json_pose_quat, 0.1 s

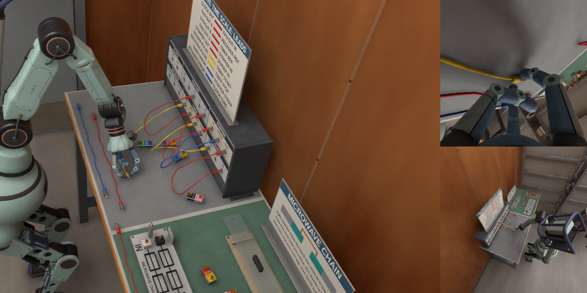R 328 -144 12, 12 -56 -82, 17 -80 57, 31, tips 0 29 102, 18 10 146, -19 10 146. Base. Camera -18 -1400 1418, 36 64 -68, 92 -36 16
{"arm": {"position": [0.328, -0.144, 0.012], "rotation": [0.298, 0.949, 0.097, 0.032], "gripper": 0.031, "thumb": [0.000, 0.029, 0.102], "index": [0.018, 0.010, 0.146], "middle": [-0.019, 0.010, 0.146]}, "base": [0.000, 0.000, 0.000]}

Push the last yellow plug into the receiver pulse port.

{"arm": {"position": [0.328, -0.144, 0.008], "rotation": [0.297, 0.949, 0.097, 0.032], "thumb": [0.000, 0.028, 0.101]}}
